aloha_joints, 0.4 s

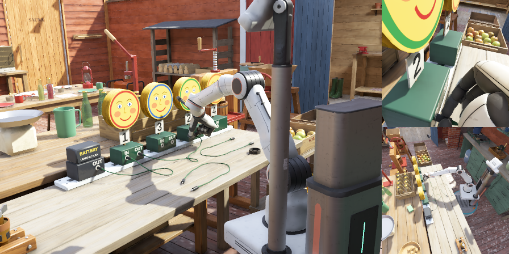R joints 1 33 80 -58 45 99, 851 -94 45, 44 14 -89, 30 -96 -1, 0, tips 22 52 154, 26 77 157, 9 63 89, -14 61 80, -31 60 73. Torso joints 353. Base. Camera -824 867 609, 84 -47 -26, -50 -87 -3
[0.015, 0.583, 1.399, -1.008, 0.792, 1.732, 0.00, 0.022, 0.052, 0.154, 0.026, 0.077, 0.157, 0.009, 0.063, 0.089, -0.014, 0.061, 0.080, -0.031, 0.060, 0.073, 0.353, 0.000, 0.000, 0.000]

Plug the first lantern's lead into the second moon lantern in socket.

[0.010, 0.593, 1.378, -1.003, 0.806, 1.721, 0.00, 0.029, 0.080, 0.138, 0.033, 0.050, 0.138, 0.009, 0.064, 0.090, -0.014, 0.062, 0.079, -0.030, 0.059, 0.073, 0.353, 0.000, 0.000, -0.001]
